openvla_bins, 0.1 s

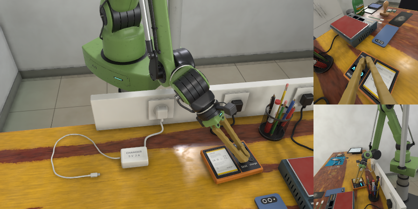R 248 147 802, 61 77 20, -51 57 -65, 0. Camera 690, 0 -75 -66

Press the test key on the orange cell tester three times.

128 128 128 128 128 128 3
